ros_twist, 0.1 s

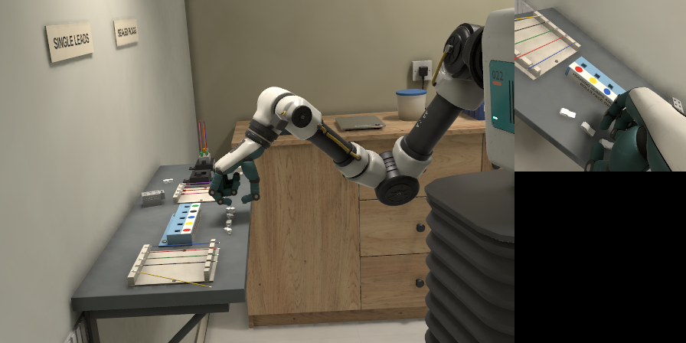R 490 -295 885, 1 14 -99, 100 -1 1, 9, tips 17 29 106, 18 63 108, 7 43 74, -10 40 66, -21 39 60. Base. Camera 599 781 1267, -14 -95 -28, -98 16 -7

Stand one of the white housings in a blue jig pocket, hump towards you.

twist: {linear: {x: -0.001, y: -0.032, z: -0.007}, angular: {x: 0.00, y: 0.00, z: 0.27}}
gripper: {position: 0.010}
thumb: {thumb_x: -0.008, thumb_y: -0.058, thumb_z: -0.011}
index: {index_x: -0.001, index_y: -0.016, index_z: -0.009}
middle: {middle_x: 0.000, middle_y: 0.000, middle_z: -0.011}
ring: {ring_x: 0.000, ring_y: 0.000, ring_z: 0.000}
little: {little_x: -0.002, little_y: 0.000, little_z: -0.011}
cmd_vel: {linear: {x: 0.000, y: 0.000}, angular: {z: 0.00}}
